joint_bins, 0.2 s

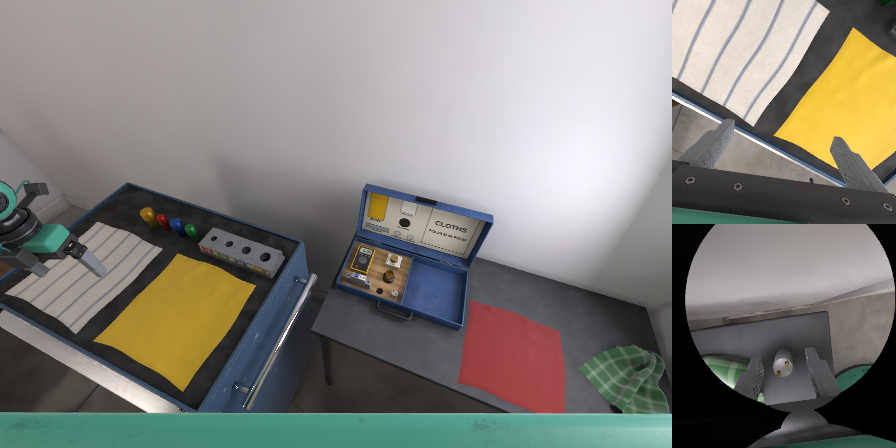R joints 12 90 -85 83 82 -21 115, 168 -755 32, -7 -17 -98, -94 35 0, 48. L joints -12 87 4 110 85 -83 20, 439 544 323, 0 0 -100, 0 -100 0, 110. Torso joints 842. Base. Head 0 49. Camera 130 0 829, 65 0 -76, 0 -100 0

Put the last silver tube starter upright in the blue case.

128 128 128 128 129 128 127 20 128 128 128 128 128 128 128 255 128 128 128 128 128 128
